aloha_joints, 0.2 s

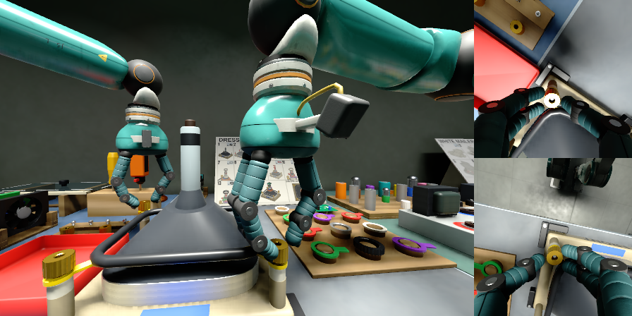R joints 111 56 -67 133 96 -92 -1, 350 -79 105, 0 0 -100, -23 97 0, 21, tips 0 -19 146, 12 19 147, -12 19 147. L joints 125 61 -91 100 -77 80 3, 526 137 105, 0 1 -100, 50 -86 0, 20, tips 0 19 145, 12 -18 146, -12 -19 147. Torso joints 366. Base. Head -7 2. Camera 183 -11 197, 99 -12 -4, -12 -99 0
[2.183, 1.071, -1.594, 1.737, -1.343, 1.394, 0.060, 0.16, 0.000, 0.019, 0.145, 0.012, -0.018, 0.146, -0.012, -0.019, 0.147, 1.929, 0.975, -1.166, 2.319, 1.674, -1.614, -0.022, 0.16, 0.000, -0.019, 0.146, 0.012, 0.019, 0.147, -0.012, 0.019, 0.147, 0.366, 0.000, 0.000, 0.000, -0.121, 0.036]

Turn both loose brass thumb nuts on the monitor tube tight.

[2.214, 1.069, -1.638, 1.738, -1.330, 1.365, 0.554, 0.16, 0.000, 0.019, 0.145, 0.012, -0.018, 0.147, -0.012, -0.018, 0.147, 1.909, 0.965, -1.145, 2.317, 1.668, -1.630, -0.518, 0.16, 0.000, -0.018, 0.146, 0.012, 0.019, 0.147, -0.012, 0.019, 0.147, 0.366, 0.000, 0.000, 0.000, -0.120, 0.037]
